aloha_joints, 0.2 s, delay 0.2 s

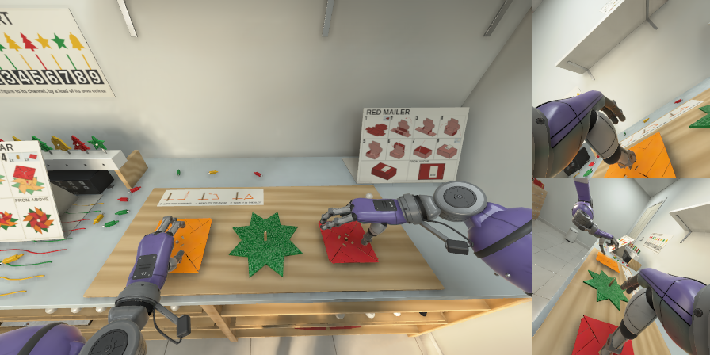R joints 43 64 -23 108 113 -59 -63, 429 -203 105, 8 33 -94, 23 91 34, 96, tips 15 -12 123, 24 105 124, 6 106 125, -10 40 66. L joints 40 68 -71 140 -54 -79 103, 411 221 101, 72 8 -69, -68 -8 -72, 57, tips 15 -10 124, 24 -79 125, 6 -84 125, -10 -40 66. Torso joints 422. Base. Head 0 41. Camera 174 0 512, 76 0 -65, 0 -100 0
[0.698, 1.191, -1.245, 2.439, -0.948, -1.385, 1.789, 0.59, 0.015, -0.010, 0.124, 0.024, -0.079, 0.125, 0.006, -0.084, 0.125, -0.010, -0.040, 0.066, 0.745, 1.122, -0.406, 1.879, 1.980, -1.028, -1.106, 1.00, 0.015, -0.012, 0.123, 0.024, 0.105, 0.124, 0.006, 0.106, 0.125, -0.010, 0.040, 0.066, 0.422, 0.000, 0.000, 0.000, 0.001, 0.712]

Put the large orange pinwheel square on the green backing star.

[0.533, 1.089, -1.405, 2.281, -1.410, -1.547, 1.934, 0.29, 0.015, -0.026, 0.124, 0.024, -0.068, 0.125, 0.006, -0.068, 0.125, -0.010, -0.040, 0.066, 0.747, 1.121, -0.407, 1.878, 1.978, -1.029, -1.105, 1.00, 0.015, -0.012, 0.123, 0.023, 0.106, 0.124, 0.006, 0.106, 0.125, -0.010, 0.040, 0.067, 0.423, 0.000, 0.000, 0.000, 0.001, 0.712]
